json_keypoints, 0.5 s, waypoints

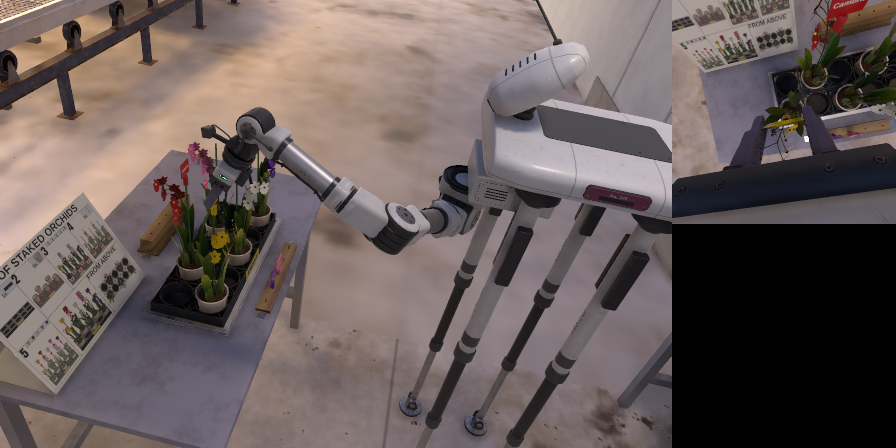R 831 261 400, 43 0 -90, 0 -100 0, 44. Base. Camera 448 1187 1107, 8 -79 -61, -97 -19 13
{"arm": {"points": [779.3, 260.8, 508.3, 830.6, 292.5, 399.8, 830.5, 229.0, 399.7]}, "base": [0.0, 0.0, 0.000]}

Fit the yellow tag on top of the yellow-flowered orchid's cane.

{"arm": {"points": [794.4, 261.0, 501.7, 845.3, 289.6, 393.0, 845.2, 232.1, 393.0]}, "base": [0.2, -0.1, 0.000]}
